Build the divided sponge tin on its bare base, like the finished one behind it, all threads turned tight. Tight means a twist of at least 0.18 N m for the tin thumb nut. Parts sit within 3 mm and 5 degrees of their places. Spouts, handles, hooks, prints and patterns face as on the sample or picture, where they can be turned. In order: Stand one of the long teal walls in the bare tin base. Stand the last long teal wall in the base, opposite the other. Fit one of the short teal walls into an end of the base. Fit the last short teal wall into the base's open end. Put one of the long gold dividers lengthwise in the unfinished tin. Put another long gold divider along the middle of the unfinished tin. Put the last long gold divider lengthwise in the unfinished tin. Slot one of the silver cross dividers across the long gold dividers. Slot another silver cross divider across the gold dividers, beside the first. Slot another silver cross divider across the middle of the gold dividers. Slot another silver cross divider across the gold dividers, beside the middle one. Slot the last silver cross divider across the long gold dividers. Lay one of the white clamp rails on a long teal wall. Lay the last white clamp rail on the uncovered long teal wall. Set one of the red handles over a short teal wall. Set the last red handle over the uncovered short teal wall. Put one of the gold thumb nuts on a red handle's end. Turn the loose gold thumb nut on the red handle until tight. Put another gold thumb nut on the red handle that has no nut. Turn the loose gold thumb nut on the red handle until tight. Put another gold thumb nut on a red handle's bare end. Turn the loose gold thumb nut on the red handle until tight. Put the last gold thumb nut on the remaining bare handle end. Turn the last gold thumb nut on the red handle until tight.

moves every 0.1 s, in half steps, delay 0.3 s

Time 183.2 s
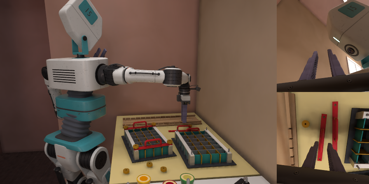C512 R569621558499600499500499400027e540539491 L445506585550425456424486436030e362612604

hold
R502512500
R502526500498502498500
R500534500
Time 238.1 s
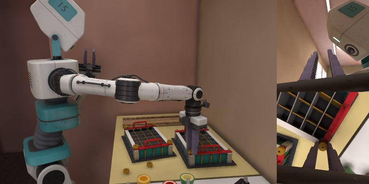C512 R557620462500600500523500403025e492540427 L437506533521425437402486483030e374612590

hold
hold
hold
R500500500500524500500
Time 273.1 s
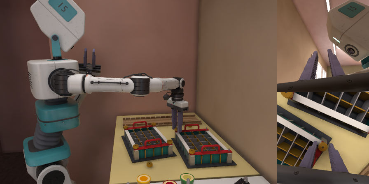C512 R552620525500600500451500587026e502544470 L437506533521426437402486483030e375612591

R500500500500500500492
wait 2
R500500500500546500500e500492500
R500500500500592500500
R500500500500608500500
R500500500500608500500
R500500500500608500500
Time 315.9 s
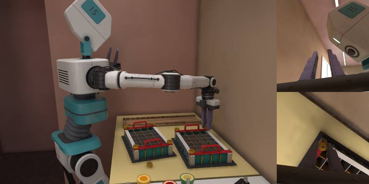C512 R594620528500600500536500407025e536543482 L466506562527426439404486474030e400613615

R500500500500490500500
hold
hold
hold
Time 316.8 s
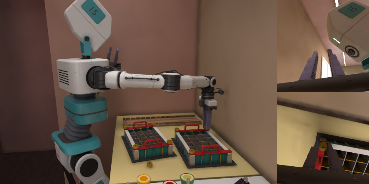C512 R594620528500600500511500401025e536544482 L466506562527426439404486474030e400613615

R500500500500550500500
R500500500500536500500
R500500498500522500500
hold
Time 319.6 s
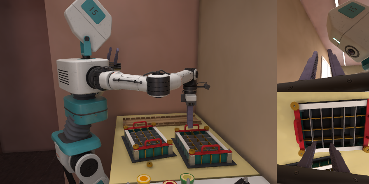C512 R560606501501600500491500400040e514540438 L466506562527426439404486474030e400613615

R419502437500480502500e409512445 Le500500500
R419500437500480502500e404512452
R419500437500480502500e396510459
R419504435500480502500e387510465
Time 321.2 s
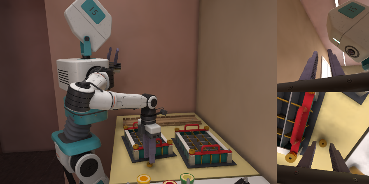C512 R510628462500600500543500410040e452543417 L466506562527426439404486474030e400613615

R500518500
R500524500
R502524500
R500518500e506508501
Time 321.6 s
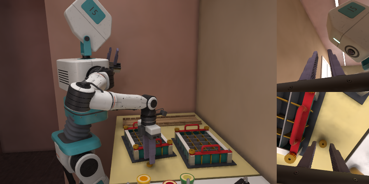C512 R510630462500600500543500410040e453543417 L466506562527426439404486474030e400613615

R500512500e502506500
R500506500e502502500
Re502500500
hold
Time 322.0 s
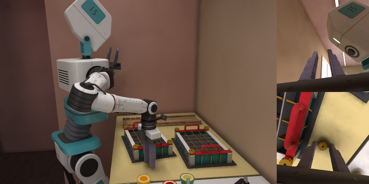C512 R510634462500600500543500410040e455544417 L466506562527426439404486474030e400613615

R500500500500500500460
hold
hold
hold
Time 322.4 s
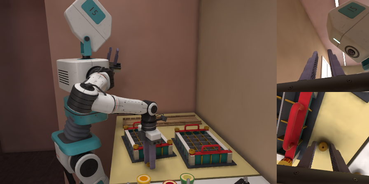C512 R510635462500600500543500410040e455544417 L466506562527425439404486474030e400613615

hold
hold
R500478500500496500500
R502454500500492500500e491494502
R510432500500486502500e494494499
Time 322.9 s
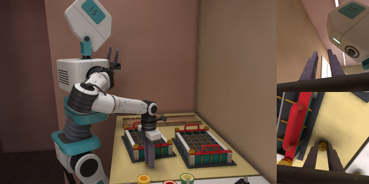C512 R510635462500600500543500410025e455544417 L466506562527426439404486474030e400613615

R524418501500478500500e508494500
R546416503500474500500e533496497
R567424503500474500500e564500499
R585440503500476502500e587498501
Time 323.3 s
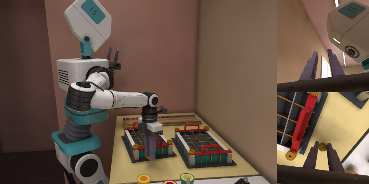C512 R513621462500600500553500415025e454542417 L466506562527425439404486474030e400613615

R597456503500476500500e598496510
R603470505500474500500e595496513
R605482505498474498500e594496521
R607490505498476498500e591498526
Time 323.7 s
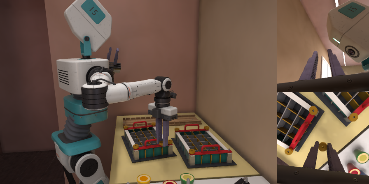C512 R530607462499600500568501426025e471542417 L466506562527425439404486474030e400613615

R609496504500476498500
R607500503500474498500
R608502501498474498500
R608502501498476498500
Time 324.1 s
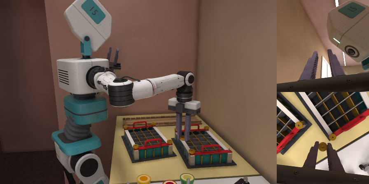C512 R557604464499600501582501443025e491541423 L466506562527426439404486474030e400613615

R609500504498476498500
R609502504498474498500
R606506501499474496500
R594524501499476496500
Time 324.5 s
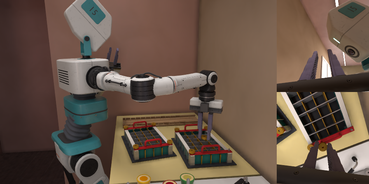C512 R577604464498600501590502457025e509540434 L466506562527426439404486474030e400613615

R576542499498476498500
R546550497498478498500
R519546496498482498500
R505526495498490498500
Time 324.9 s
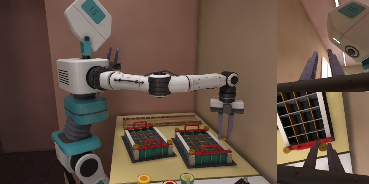C512 R597609465499600501597501475025e524541450 L466506562527426439404486474030e400613615

hold
R500500500
hold
hold
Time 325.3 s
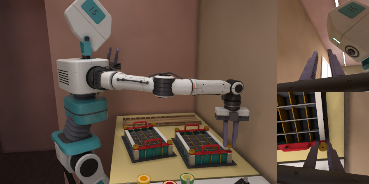C512 R599615465500600500599500484025e526542453 L466506562527426439404486474030e400613615

R500502500
R500504500
R500508500
R502510500
R502510500
R500510500
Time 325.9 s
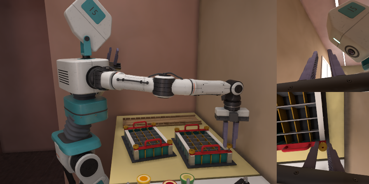C512 R599616465500600500599500483025e526543453 L466506562527426439404486474030e400613615

R498510500
R500510500
hold
hold
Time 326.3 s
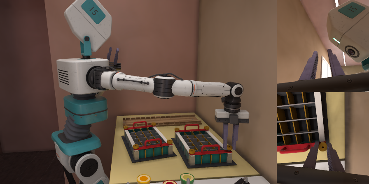C512 R600619465500600500599500483025e526543453 L466506562527426439404486474030e400613615

hold
R500500500
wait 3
R500502500500544500500
R500504500500588500500
R500504500500602500500
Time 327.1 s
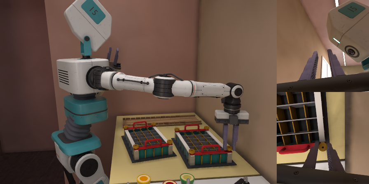C512 R600619465500600500599500483025e526543453 L466506562527425439404486474030e400613615

R500504500500604500500
R500504500500606500500
R500504500500606500500
R500502502500606500500
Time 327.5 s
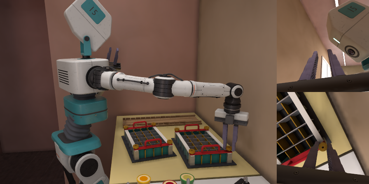C512 R600619465500600500571500430025e526544453 L466506562527425439404486474030e400613615

R500502502500606500500
R500502502500604500500
R500502502500604500500
R500502502500606500500
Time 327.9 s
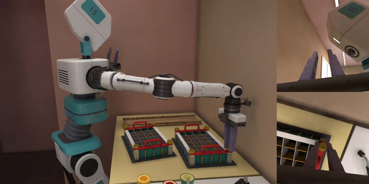C512 R600619465500600500499500400025e526544453 L466506562527426439404486474030e400613615

R500502502500606500500e500494500
R500502502500604500500
R500502502500604498500
R500502502500606498500
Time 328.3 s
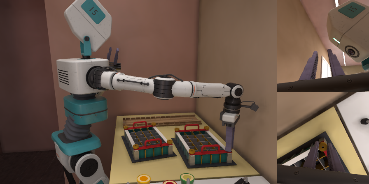C512 R600619465500600500428500431025e526544454 L466506562527426439404486474030e400613615

R500502502500606500500
R500502502500604500500
R502502502500604498500
R502502502500606498500
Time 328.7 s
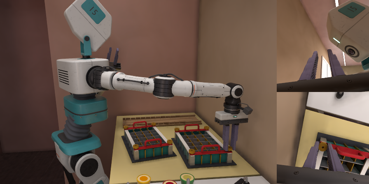C512 R600619465500600500400500503025e526544454 L466506562527426439404486474030e400613615

R502502502500598500510
R502502502500558500500
R502502502500510498500
R502502502500456498500
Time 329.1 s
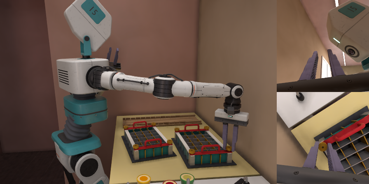C512 R599619465500600500431500573025e526544454 L466506562527425439404486474030e400613615

R500502500500414500500
R500500498500398500500
R500500500500396500500e500492500
R500500500500394500500
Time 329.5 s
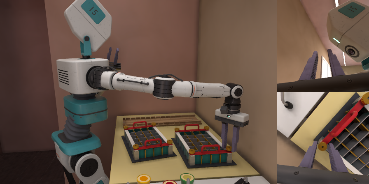C512 R600619465500600500426500568035e526544453 L466506562527425439404486474030e400613615

R500498500500394500500
R500500500500396498500
R500500500500396498500
R500500498500396500500
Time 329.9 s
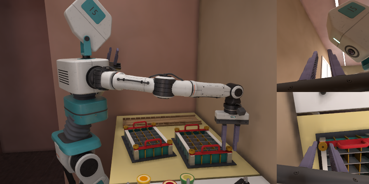C512 R600619465499600500400499495035e526543454 L466506562527425439404486474030e400613615

R500500500500396500500
R500500500500394500500
R500500498498394500500
R500500500500396500500
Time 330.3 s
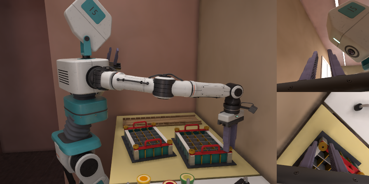C512 R600619465500600500433500426035e526544453 L466506562527426439404486474030e400613615

R500500502500396500500
R500500500500396500500
R500500500500396500500
R500502500500396500500
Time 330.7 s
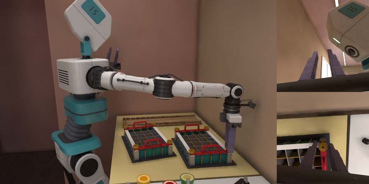C512 R600619465500600500506500400035e526544453 L466506562527426439404486474030e400613615

R500500500500394500500
R500500500500394500500e502496500
R500500500500396500500
R500500500500396500500
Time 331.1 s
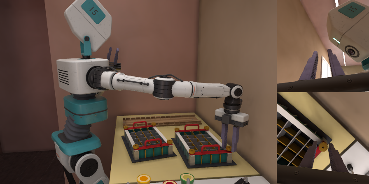C512 R600619465500600500575500434035e526544453 L466506562527426439404486474030e400613615

R500500500500396500500
R500500500500396500500
R500500500500396500500
R500500500500394500500
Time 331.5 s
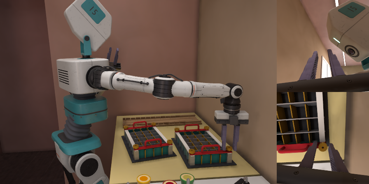C512 R600619465500600500600500507035e526544453 L466506562527425439404486474030e399613614

R500500500500394500500
R500500500500396500500
R500500500498402500482
R500500500498436500500
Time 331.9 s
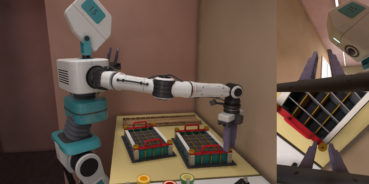C512 R600619465500600500565499576035e525544453 L466506562527425439404486474030e399613615

R500500500500474500500
hold
hold
hold
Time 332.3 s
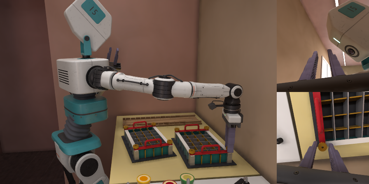C512 R600619465501600500513500599035e525545453 L466506562527425439404486474030e399613615

hold
hold
R500500502500544500500e504492501
R500500502500588500500
R500500502500604500500
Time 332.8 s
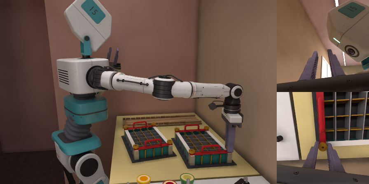C512 R600619465500600500512500599025e525545453 L466506562527426439404486474030e399613615

R500500500500604500500
R500500502502604500500
R500500502502606500500
R500500502500606500500
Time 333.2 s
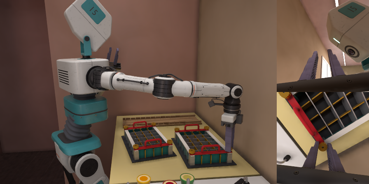C512 R600619465500600500575500567025e526544453 L466506562527426439404486474030e400613615

R500500502500606500500
R500500502502606500500
R500500502502606500500
R500500502500606500500
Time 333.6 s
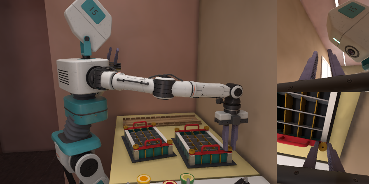C512 R600619465500600499600500493025e526544453 L466506562527426439404486474030e400613615

R500500502500606500500
R500500502500606498500
R500500502500606498500e501492496
R500500500500604500500
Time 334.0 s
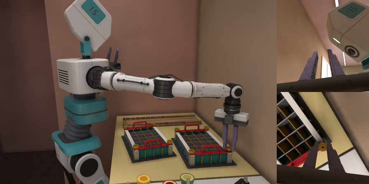C512 R600619465500600500565500424025e526544453 L466506562527426439404486474030e400613615

R500500502500604500500
R500500502500606498500
R500500502500606500500
R500500502500606500500
